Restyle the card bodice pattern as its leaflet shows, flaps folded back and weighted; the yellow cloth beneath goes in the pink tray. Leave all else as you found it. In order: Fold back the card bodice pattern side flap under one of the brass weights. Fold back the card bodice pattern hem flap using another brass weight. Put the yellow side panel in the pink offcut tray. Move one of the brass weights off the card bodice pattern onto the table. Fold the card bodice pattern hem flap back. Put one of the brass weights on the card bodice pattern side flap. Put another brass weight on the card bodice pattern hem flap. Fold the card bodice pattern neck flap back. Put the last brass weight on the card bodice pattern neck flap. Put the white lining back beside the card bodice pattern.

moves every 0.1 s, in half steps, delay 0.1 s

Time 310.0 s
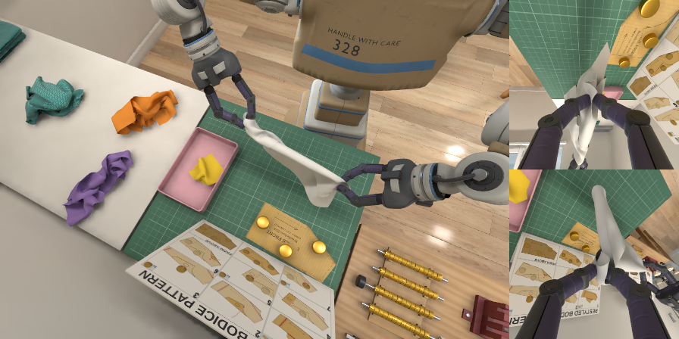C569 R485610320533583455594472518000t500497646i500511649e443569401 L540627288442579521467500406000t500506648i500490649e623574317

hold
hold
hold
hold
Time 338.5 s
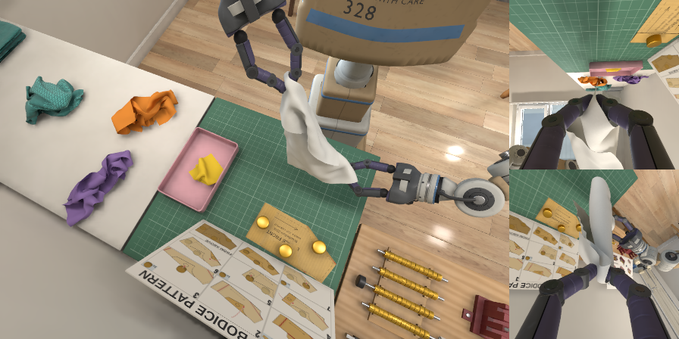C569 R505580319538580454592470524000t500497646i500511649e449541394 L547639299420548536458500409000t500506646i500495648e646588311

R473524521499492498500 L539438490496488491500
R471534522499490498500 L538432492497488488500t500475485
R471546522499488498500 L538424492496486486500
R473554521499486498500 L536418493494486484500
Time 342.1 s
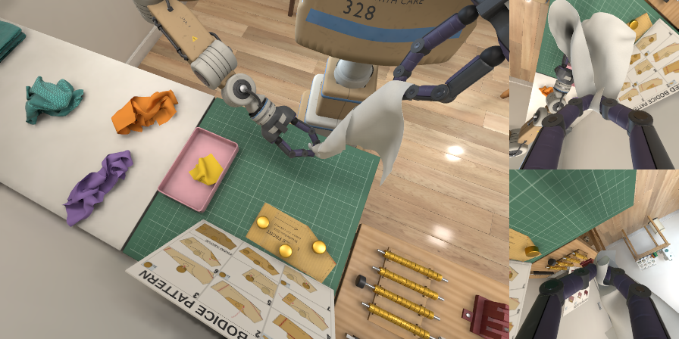C569 R526641315572558462566459563000t500497646i500511649e442581383 L546570306452588495511500401000t500506646i500495648e626526336

hold
hold
hold
hold
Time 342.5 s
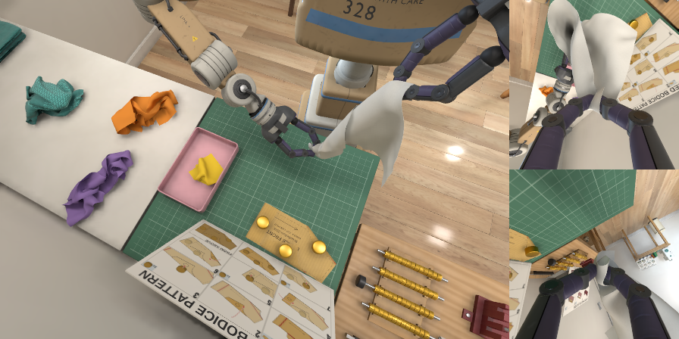C569 R526641315572558462566459563000t500497646i500511649e442581383 L546570306452588495511500401000t500506646i500495648e626526336

hold
hold
hold
Rt500518489i500467480
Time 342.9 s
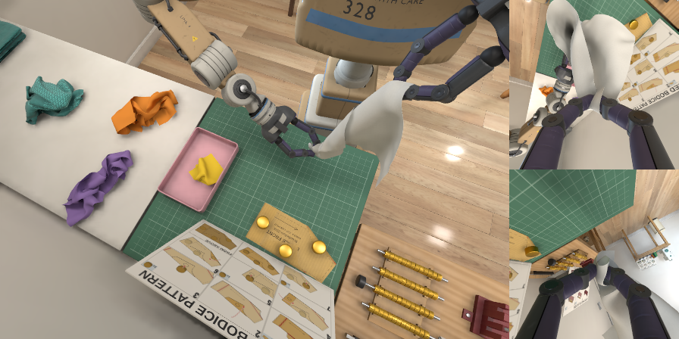C569 R526641315572558462566459563000t500497646i500511649e442581383 L546570306452588495511500401000t500506646i500495648e626526336

Rt500501496i500486491
Rt500482500i500508497
Rt500476500i500517498
Rt500475501i500522500
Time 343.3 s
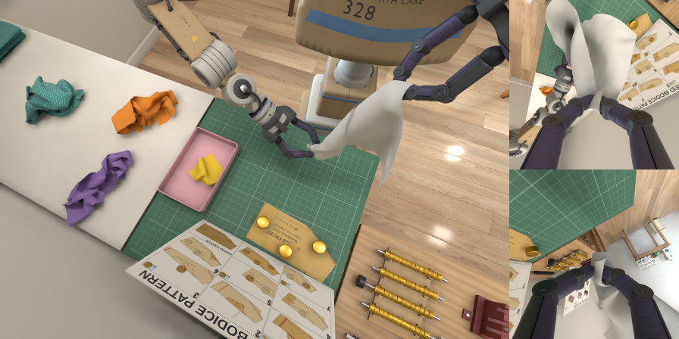C569 R526641315572558462566459563015t500483646i500515646e442581383 L546570306452588495511500401000t500506646i500495648e626526336

Rt500487500i500514501
Rt500496500
Rt500501500
Rt500502500i500496499
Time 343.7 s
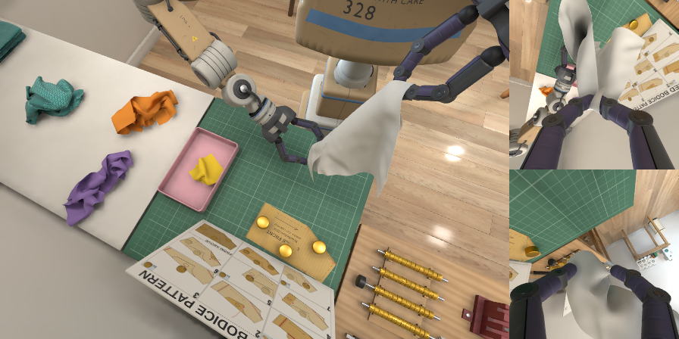C569 R526641315572558462566459563042t500470646i500528647e442581383 L546570306452588495511500401000t500506646i500495648e626526336

Rt500506499i500490498
Rt500507498i500488497
Rt500505499i500493499
R493498504496498501500
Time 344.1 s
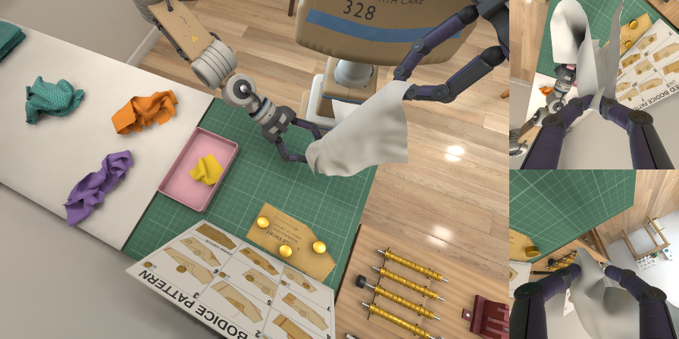C569 R526641315572558462566459563025t500477644i500518644e442581383 L546570306452588495511500401000t500506646i500495648e626526336

R479502512488494503500i500501501
R467506520481490508500t500500501
R463510525480488509500i500502501
R462518526478486510500
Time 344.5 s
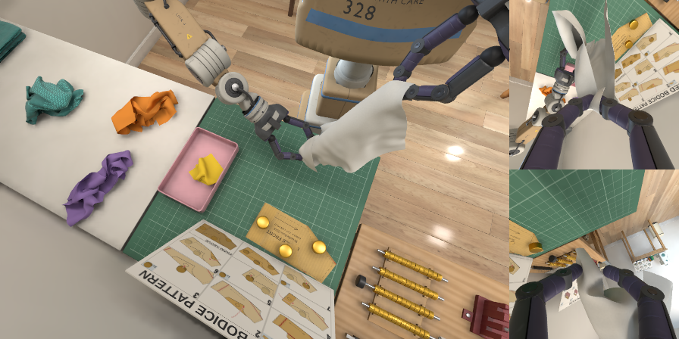C569 R520643318572556460563469571026t500477645i500519645e439582390 L546570306452588495511500401000t500506646i500495648e626526336

R463528527475484510500
R467536530472484512500t500495501i500508501
R470542530472484512500t500494501
R475540527476486511500
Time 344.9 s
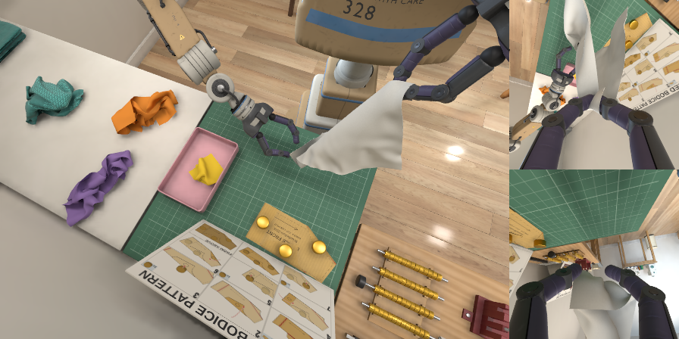C569 R513649323573555458557486581032t500475646i500523646e437584396 L546570306452588495511500401000t500506646i500495648e626526336

R478534524480488509500t500498500
R485522517484492506500
R494510509492496503500
hold
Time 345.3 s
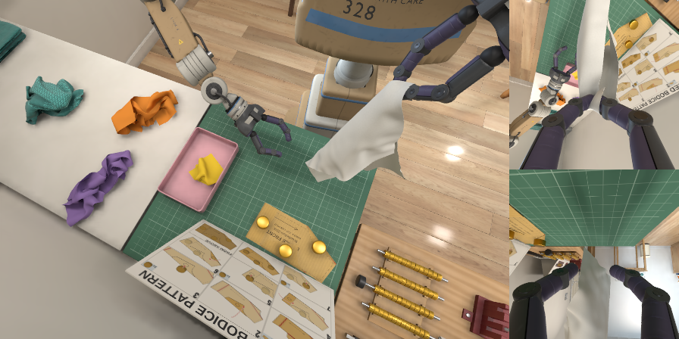C569 R508656327573553456551500586039t500472646i500527647e435587401 L546570306452588495511500401000t500506646i500495648e626526336

hold
hold
hold
hold
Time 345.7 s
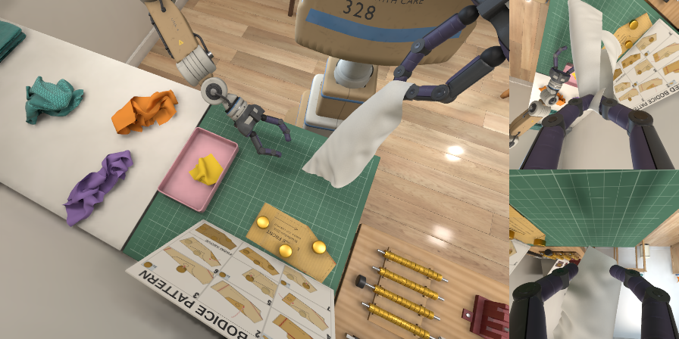C569 R508656327573553457551500586039t500472646i500527647e436587401 L546570306452588495511500401000t500506646i500495648e626526336

R503496501
hold
hold
hold
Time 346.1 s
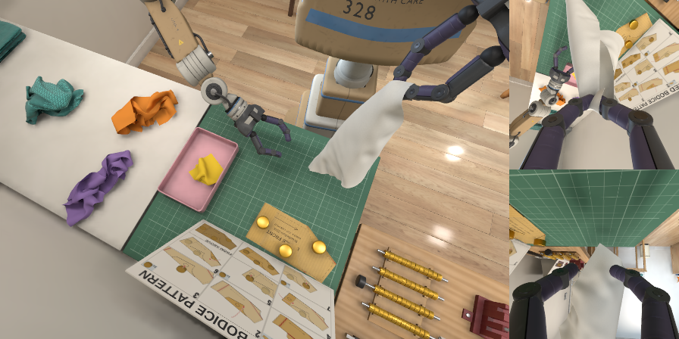C569 R508656327573553457551500586039t500472646i500527647e436587401 L546570306452588495511500401000t500506646i500495648e626526336

R504496502
hold
hold
hold
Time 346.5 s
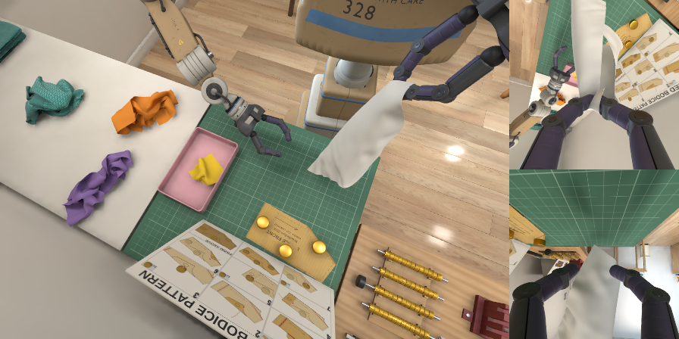C569 R509655327573553457551500586039t500472646i500527647e436587401 L546570306452588495511500401000t500506646i500495648e626526336

hold
hold
hold
hold
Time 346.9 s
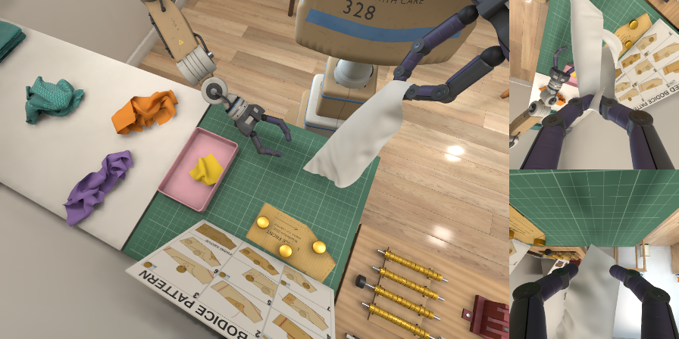C569 R509655327573553457551500586039t500472646i500527647e436587401 L546570306452588495511500401000t500506646i500495648e626526336

hold
hold
hold
hold
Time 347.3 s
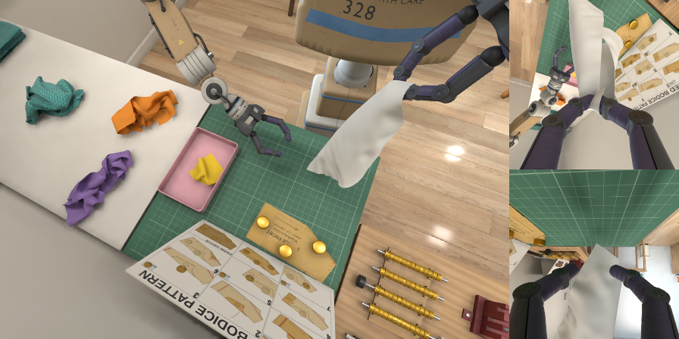C569 R509655327573553457551500586039t500472646i500527647e436587401 L546570306452588495511500401000t500506646i500495648e626526336

hold
hold
hold
hold
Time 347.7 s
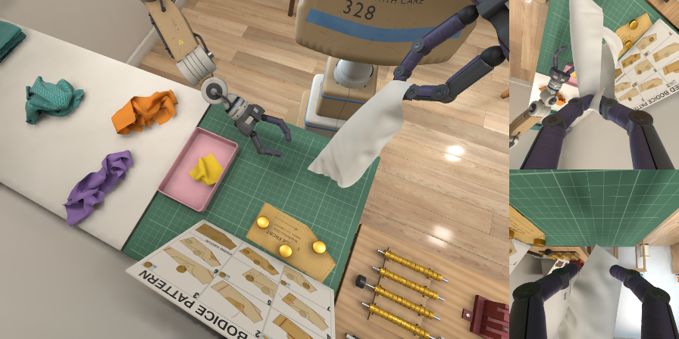C569 R509655327573553457551500586039t500472646i500527647e436587401 L546570306452588495511500401000t500506646i500495648e626526336

hold
hold
hold
hold
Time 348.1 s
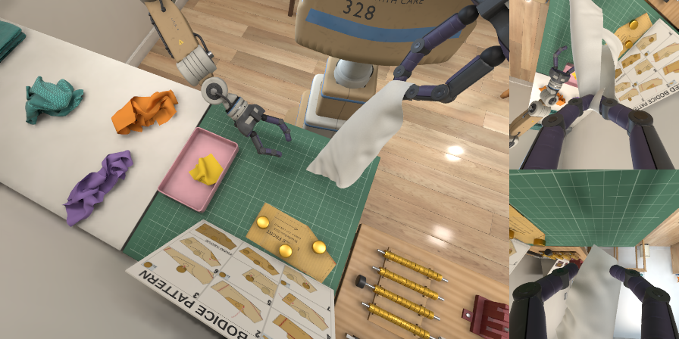C569 R509655327573553457551500586039t500472646i500527647e436587401 L546570306452588495511500401000t500506646i500495648e626526336

hold
hold
hold
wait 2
L507494500498498497500
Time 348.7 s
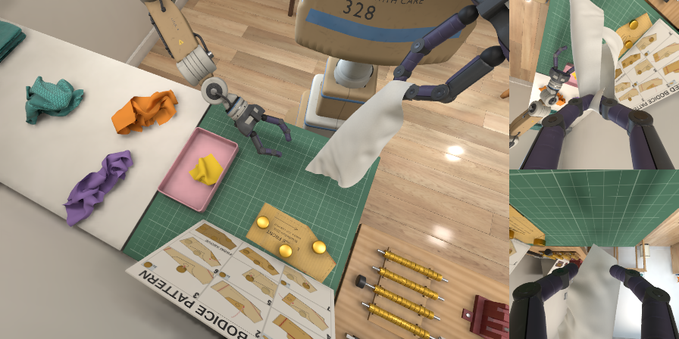C569 R509655327573553457551500586039t500472646i500527647e436587401 L546570306452588495511500401000t500506646i500495648e626526336

L512490499496498491500
L512488499496498486500e464482536
L510488501494500487500
L509490499490512492500
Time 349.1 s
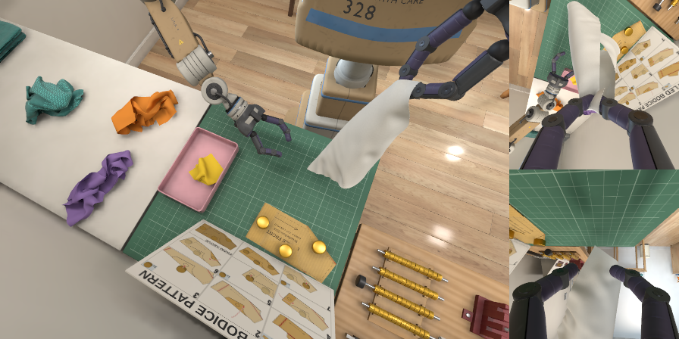C569 R509655327573553457551500586039t500472646i500527647e436587401 L547568305459591492512496401000t500506646i500495648e621523342

R503498501 L507496500487528494500
L506498501482544495500
L504498502475554495500
L502498503472560495500
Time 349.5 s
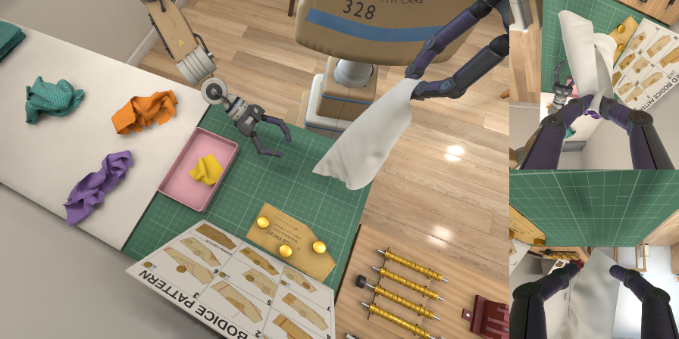C569 R509656327573553457551500586039t500472646i500527647e436587401 L548568305461591491483483403000t500506646i500495648e621521344

L502498503471566496500
L504498502469570494500
L504498502469570494500
L504498502469570494500
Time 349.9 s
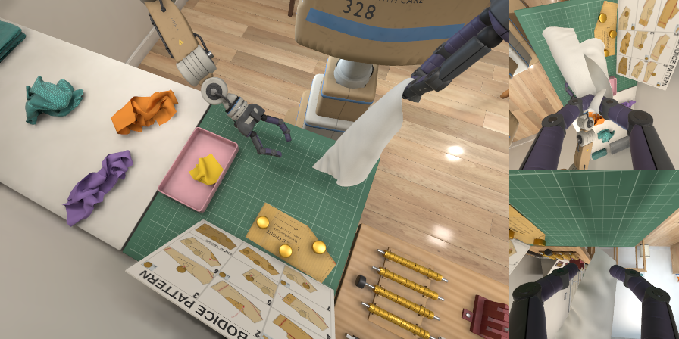C569 R509655327573553457551500586039t500472646i500527647e436587401 L548568305461591491439467428000t500506646i500495648e623519345

L504496502469570494500
L504498502469570494500
L504498502469570494500
L504498502469572494500
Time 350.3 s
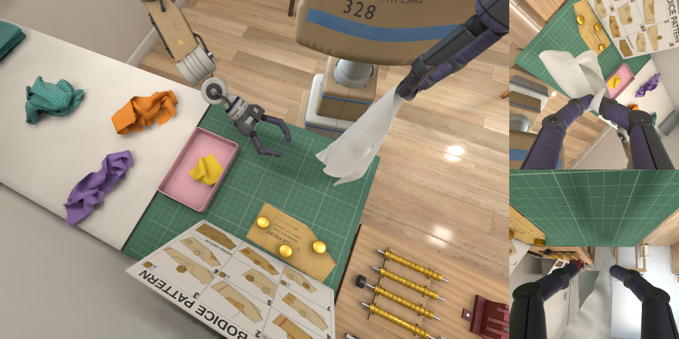C569 R509655327573553457551500586039t500472646i500527647e436587401 L548568305460591491414460469000t500506646i500495648e625518347

L504498502469570494500
L504496502469570494500
L504496502471568496500
L504498502472564495500
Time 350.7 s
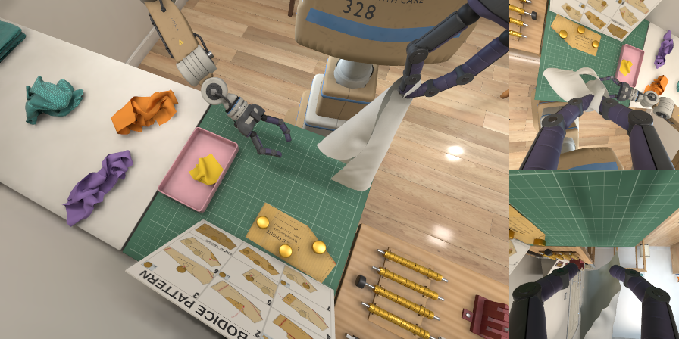C569 R509655327573553457551500586039t500472646i500527647e436587401 L548568305460591492412465530000t500506646i500495648e626517349

L504498502473558496500
L502498503478550496500
L504498502483542497500
L503498501486534497500
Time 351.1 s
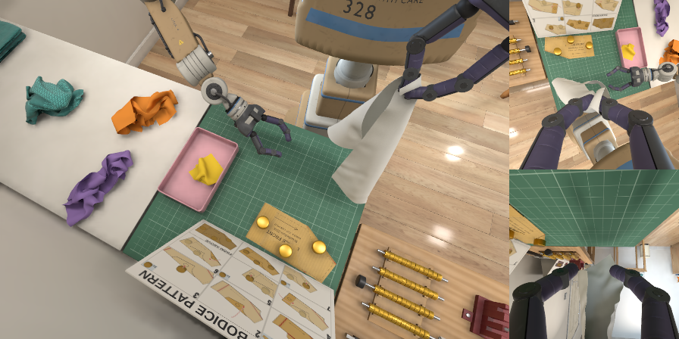C569 R509655327573553457551500586039t500472646i500527647e436587401 L548568305461591491427474563000t500506646i500495648e626516350

L504498502490524499500
L502496503493514500500
L504496502
hold
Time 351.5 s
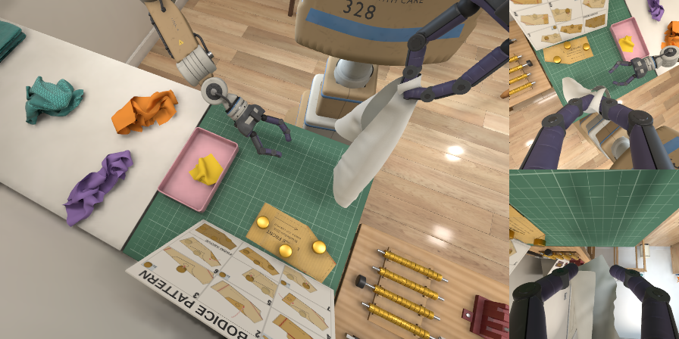C569 R509655327573553457551500586039t500472646i500527647e436587401 L548568305460591491437480575000t500506646i500495648e626515351

hold
hold
hold
L504498502
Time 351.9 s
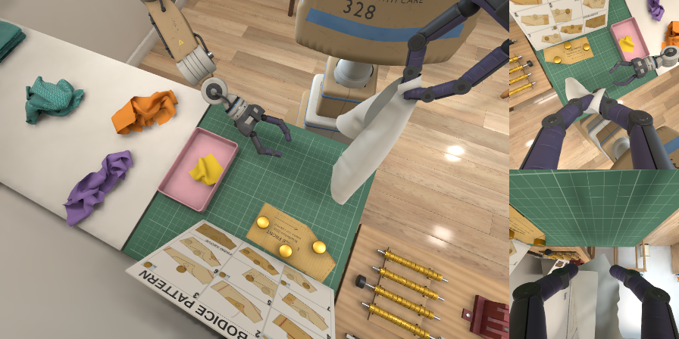C569 R509655327573553457551500586039t500472646i500527647e436587401 L548568305460591491437479575000t500506646i500495648e626515351

hold
hold
hold
L504498502
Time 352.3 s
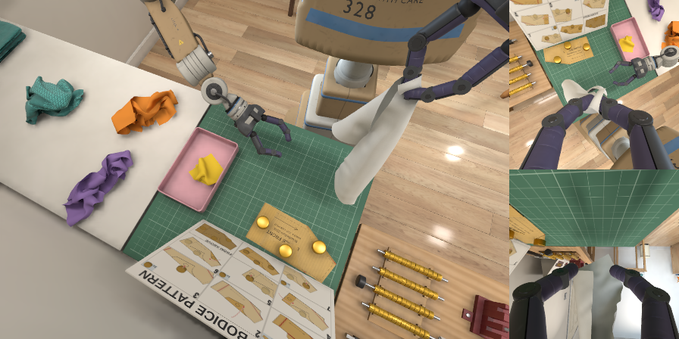C569 R509655327573553457551500586039t500472646i500527647e436587401 L548568305460591491437479575000t500506646i500495648e626515351

hold
hold
hold
hold
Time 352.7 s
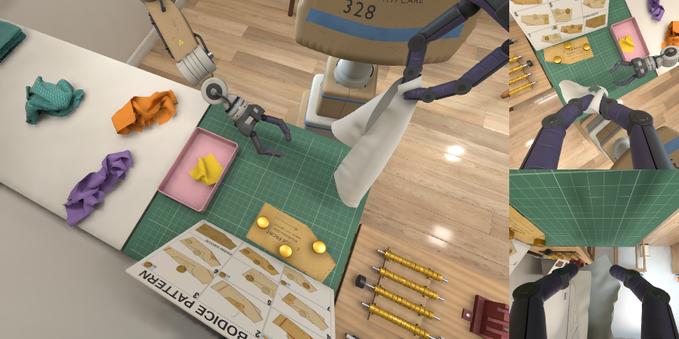C569 R509655327573553457551500586039t500472646i500527647e436587401 L548568305460591491437479575000t500506646i500495648e626515351

hold
hold
hold
hold
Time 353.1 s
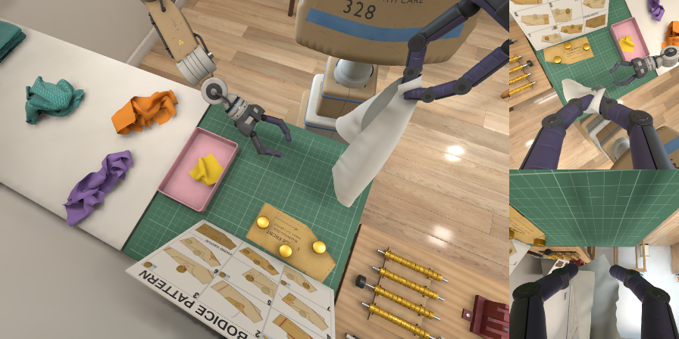C569 R509655327573553457551500586039t500472646i500527647e436587401 L548568305460591491437479575000t500506646i500495648e626515351

hold
hold
hold
hold
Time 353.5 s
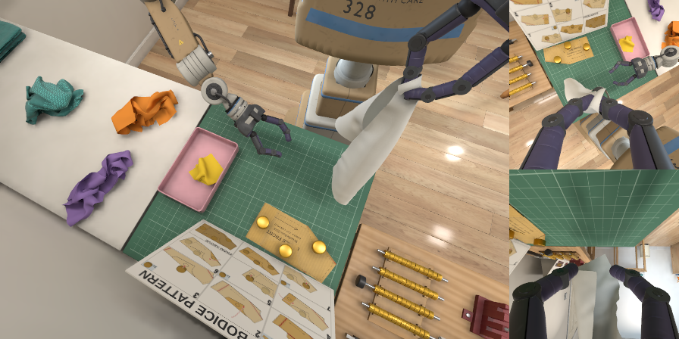C569 R509655327573553457551500586039t500472646i500527647e436587401 L548568305460591491437479575000t500506646i500495648e626515351

hold
hold
hold
hold
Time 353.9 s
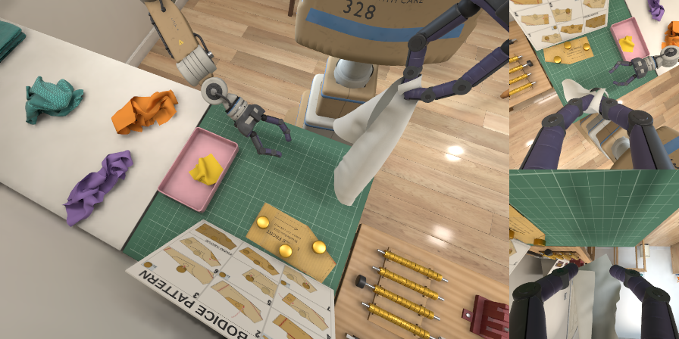C569 R509655327573553457551500586039t500472646i500527647e436587401 L548568305460591491437479575000t500506646i500495648e626515351

hold
hold
hold
hold
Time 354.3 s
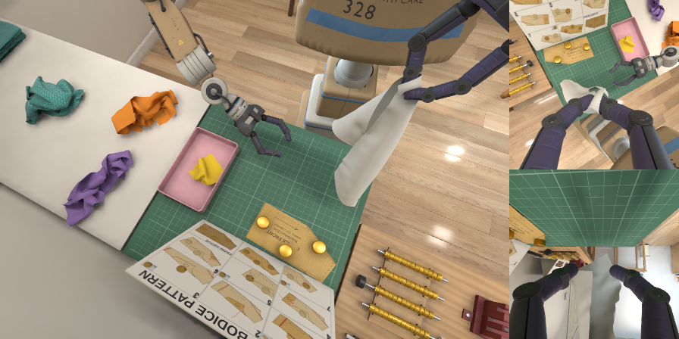C569 R509655327573553457551500586039t500472646i500527647e436587401 L548568305460591491437479575000t500506646i500495648e626515351

hold
hold
hold
hold
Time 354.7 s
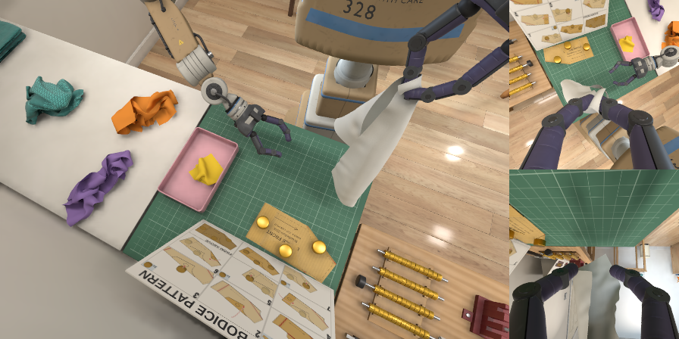C569 R509655327573553457551500586039t500472646i500527647e436587401 L548568305460591491437479575000t500506646i500495648e626515351

hold
hold
hold
hold
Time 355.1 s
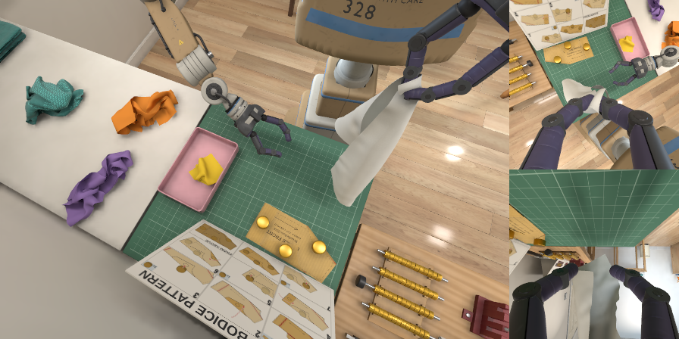C569 R509655327573553457551500586039t500472646i500527647e436587401 L548568305460591491437479575000t500506646i500495648e626515351

hold
hold
hold
hold
R529494500497514499500
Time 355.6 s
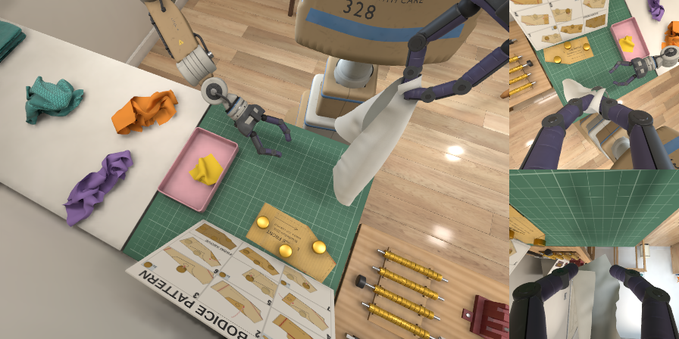C569 R509655327573553457551500586039t500472646i500527647e436587401 L548568305460591491437479575000t500506646i500495648e626515351

R555490497496528498500
R573484494495538496500e508524480
R577482492494540494500e515534466
R577484492494542494500e525548452
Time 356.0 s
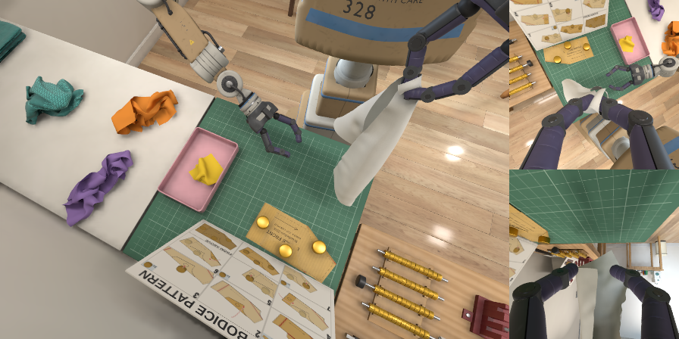C569 R517654326566551445564501577039t500472646i500528647e436590399 L548568305460591491437479575000t500506646i500495648e626515351

R573486490494542494500
R568488486494542494500
R564490481492542496500
R561490476491542497500
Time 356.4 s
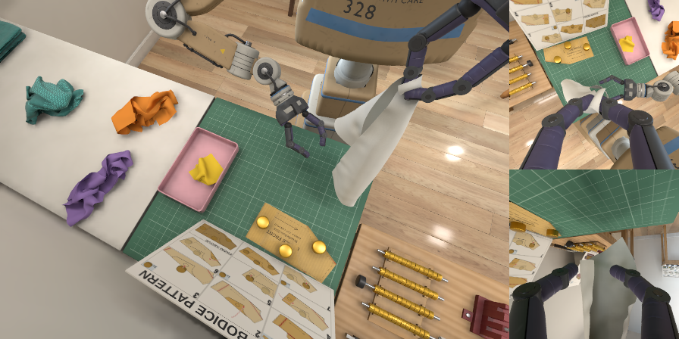C569 R533651322547546424585500552040t500472646i500528647e447609386 L548568305460591491437479575000t500506646i500495648e626515351

R553496472492540496500
R535502467496532498500
R523502458497522499500
R510500454496512501500
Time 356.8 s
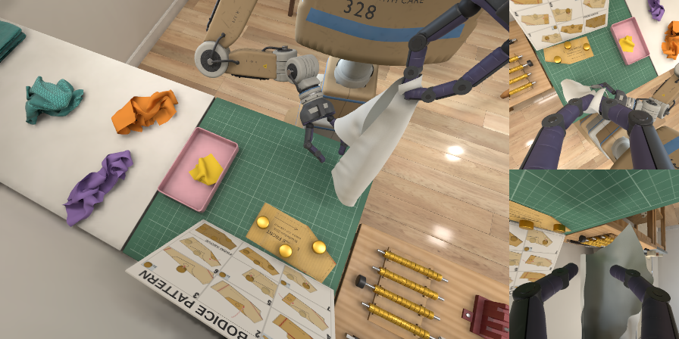C569 R542651315529542414595500531040t500472646i500528647e468631383 L548568305460591491437479575000t500506646i500495648e626515351

R502500456
R498500461e482468473
R495498465
R498498479
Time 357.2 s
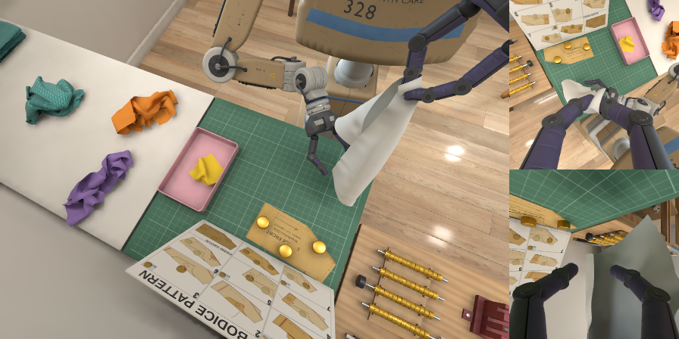C569 R542652307525541412596500528040t500472646i500528647e468628379 L548568305460591491437479575000t500506646i500495648e626516351

hold
hold
R503496505
hold
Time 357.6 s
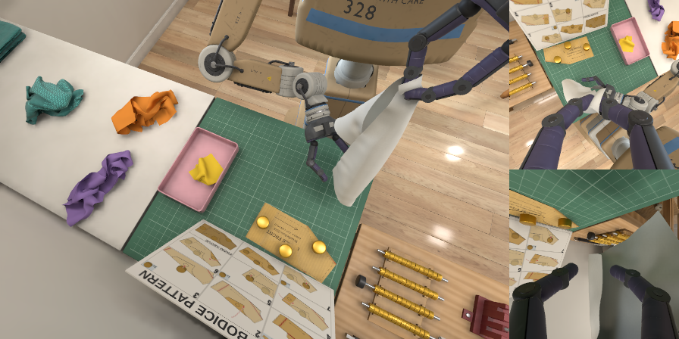C569 R542652304525541412596500528040t500472646i500528647e467626377 L548568305460591491437479575000t500506646i500495648e626516351

Rt500505500i500495500
hold
Rt500505500i500495500
Rt500505500i500495500
Rt500505500i500495500
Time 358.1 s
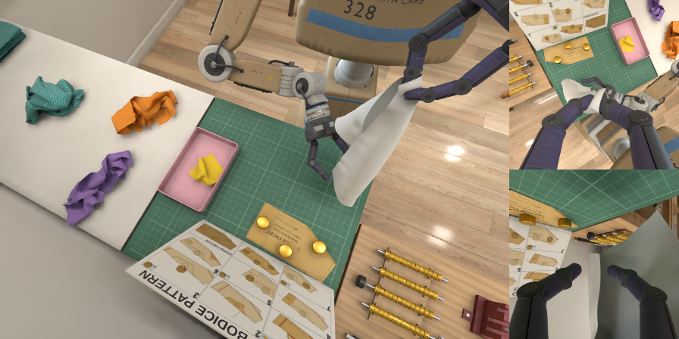C569 R542651304525541412596500528030t500476646i500523647e467626377 L548568305460591491437479575000t500506646i500495648e626516351

Rt500505500i500495500
Rt500505500i500495500
Rt500505500i500495500
Rt500505500i500495500
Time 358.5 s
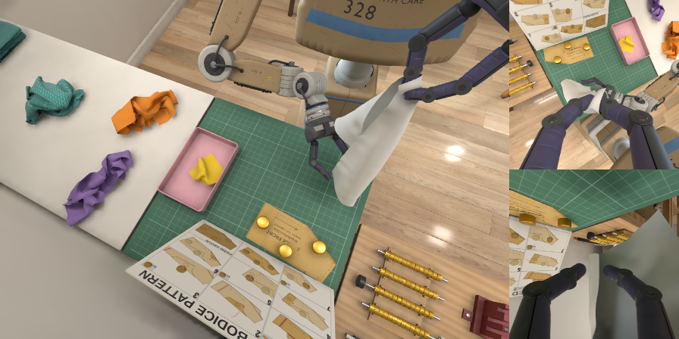C569 R542651304525541412596500528018t500483646i500517647e467626377 L548568305460591491437479575000t500506646i500495648e626516351

Rt500505500i500495500
Rt500505500i500495500
Rt500505500i500495500
Rt500505500i500495500
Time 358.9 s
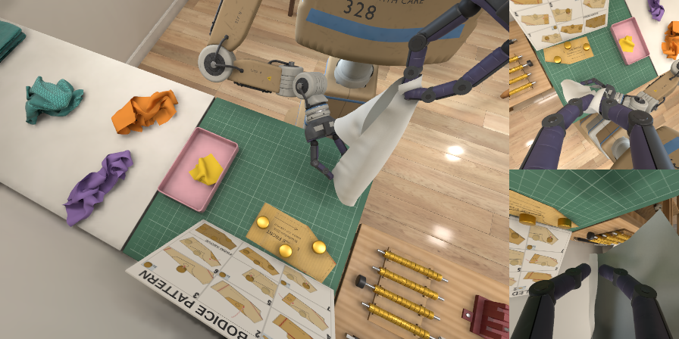C569 R542651304525541412596500528007t500489646i500512647e467626377 L548568305460591491437479575000t500506646i500495648e626516351

Rt500505500i500495500
Ri500495500
Rt500506500i500494500
Rt500507499i500493499
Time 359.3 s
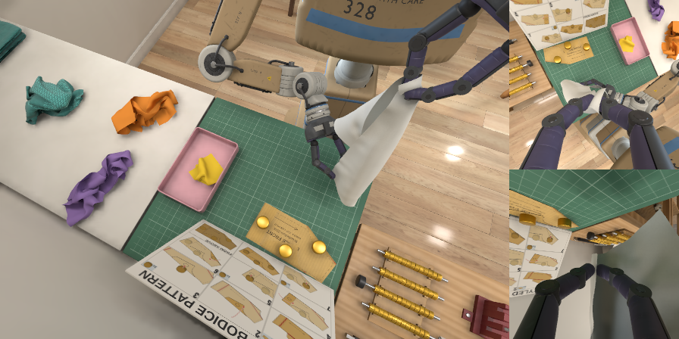C569 R542651304525541412596500528000t500493647i500509647e467626377 L548568305460591491437479575000t500506646i500495648e626516351

Rt500505499i500495499
Rt500513493i500481491
Rt500522487i500468481
Rt500529481i500459471
